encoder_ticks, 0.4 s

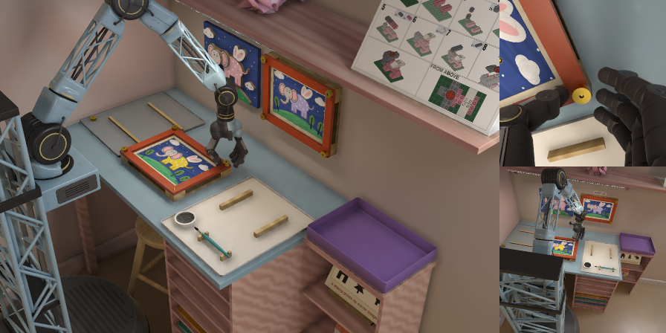R joints -3 39 -22 110 23 36 -9, 664 -149 69, -1 0 -100, 91 -41 -1, 35, tips 0 -30 176, 30 28 178, 0 28 178, -30 28 178. Torso joints 474. Base. Camera -567 -1775 1482, 52 63 -58, 77 -64 0
2013,2491,1802,3297,2310,2458,1947,35,0,-30,176,30,28,178,0,28,178,-30,28,178,474,0,0,2048

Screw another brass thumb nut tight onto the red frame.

2015,2491,1803,3298,2313,2455,1945,31,0,-27,176,30,25,178,0,25,178,-30,25,178,474,0,0,2048
